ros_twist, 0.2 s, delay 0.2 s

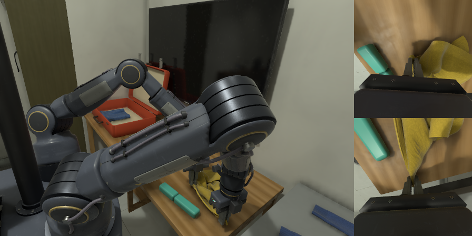R 448 -311 29, 0 1 -100, 98 -21 0, 7. L 485 -117 30, -2 -5 -100, 95 -30 0, 4. Base. Camera 14 -563 581, 58 71 -39, 79 -61 6

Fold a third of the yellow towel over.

right_twist: {linear: {x: 0.018, y: 0.002, z: 0.160}, angular: {x: 0.05, y: -0.11, z: 0.08}}
right_gripper: {position: 0.007}
left_twist: {linear: {x: 0.010, y: 0.017, z: 0.154}, angular: {x: 0.01, y: -0.09, z: 0.14}}
left_gripper: {position: 0.006}
cmd_vel: {linear: {x: 0.000, y: 0.000}, angular: {z: 0.00}}
